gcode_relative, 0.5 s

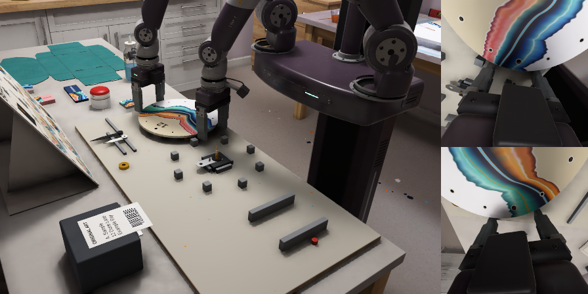R 399 -362 39, 1 -1 -100, 95 31 1, 81. L 320 -120 36, 0 1 -100, -95 -31 0, 80. Base. Camera 862 685 562, -50 -70 -51, -83 56 3

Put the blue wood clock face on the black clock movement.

T1 G91 G1 X-0.7 Y9.1 Z42.6 A0.0 B-0.1 C-0.3 S80.0
T2 G91 G1 X2.0 Y7.9 Z42.9 A-0.2 B0.1 C-0.3 S79.7
